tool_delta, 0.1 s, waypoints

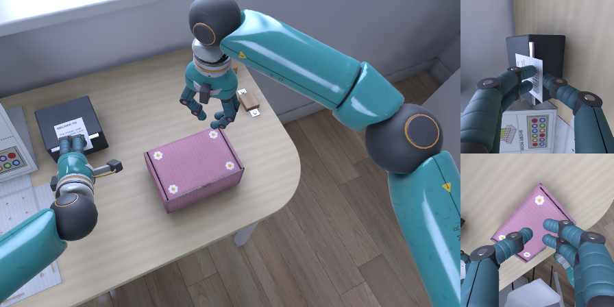R 18 560 376, 2 100 -1, 97 -2 -26, 12, tips 0 -14 144, 12 16 146, -12 14 146. L -252 665 344, -27 55 79, 19 83 -52, 8, tips 0 14 145, 12 -9 146, -12 -13 146. Base. Camera 746, 9 88 47, 99 -11 0

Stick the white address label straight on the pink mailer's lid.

R508497495502502480501t500501501i500499500m500499500 L500500500500500500496t500497500i500503500m500503500 B500500500
